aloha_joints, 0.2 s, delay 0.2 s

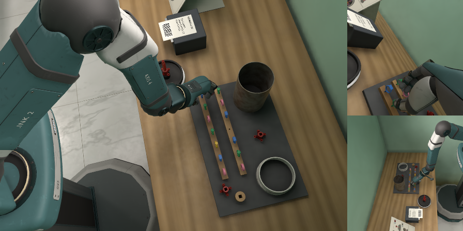R joints -21 53 123 -42 -4, 516 187 84, 14 1 -99, 91 40 14, 23, tips 16 27 124, 24 66 125, 6 66 125. Torso joints 791. Base. Camera 418 -187 945, 1 36 -93, 97 -22 -8
[-0.363, 0.931, 2.153, -0.726, -0.069, 0.24, 0.016, 0.027, 0.124, 0.024, 0.066, 0.125, 0.006, 0.066, 0.125, 0.791, 0.000, 0.000, 0.000]

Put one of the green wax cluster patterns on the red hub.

[-0.324, 0.966, 2.117, -0.700, 0.004, 0.15, 0.015, 0.032, 0.124, 0.024, 0.064, 0.125, 0.006, 0.064, 0.124, 0.791, 0.000, 0.000, 0.001]
